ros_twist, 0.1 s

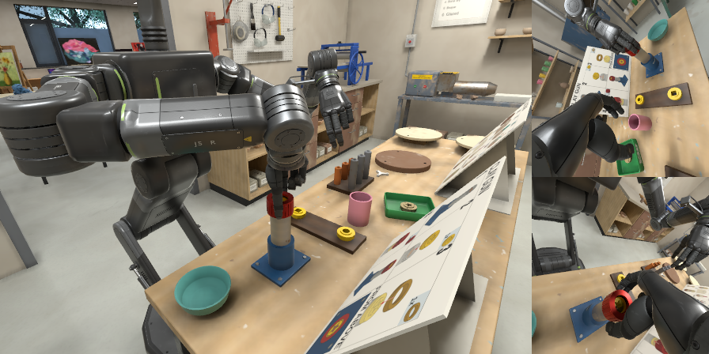R 465 -82 967, 0 0 -100, -54 84 0, 62, tips 15 8 124, 24 86 125, 6 85 125, -10 40 66, -22 39 60. L 455 212 1023, 26 14 -95, -48 88 0, 58, tips 15 -10 124, 24 -83 125, 6 -83 125, -10 -40 66, -22 -39 60. Base. Camera 739 -473 1247, -56 71 -42, 80 60 -4

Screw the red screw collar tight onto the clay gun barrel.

right_twist: {linear: {x: 0.000, y: 0.000, z: 0.000}, angular: {x: 0.00, y: 0.01, z: 2.05}}
right_gripper: {position: 0.060}
right_thumb: {thumb_x: 0.000, thumb_y: 0.024, thumb_z: 0.000}
right_index: {index_x: 0.000, index_y: -0.026, index_z: 0.000}
right_middle: {middle_x: 0.000, middle_y: -0.020, middle_z: 0.000}
right_ring: {ring_x: 0.000, ring_y: 0.000, ring_z: 0.000}
right_little: {little_x: 0.000, little_y: 0.000, little_z: 0.000}
left_twist: {linear: {x: 0.000, y: 0.000, z: 0.000}, angular: {x: 0.00, y: 0.00, z: 0.00}}
left_gripper: {position: 0.058}
left_thumb: {thumb_x: 0.000, thumb_y: 0.000, thumb_z: 0.000}
left_index: {index_x: 0.000, index_y: 0.000, index_z: 0.000}
left_middle: {middle_x: 0.000, middle_y: 0.000, middle_z: 0.000}
left_ring: {ring_x: 0.000, ring_y: 0.000, ring_z: 0.000}
left_little: {little_x: 0.000, little_y: 0.000, little_z: 0.000}
cmd_vel: {linear: {x: 0.000, y: 0.000}, angular: {z: 0.00}}
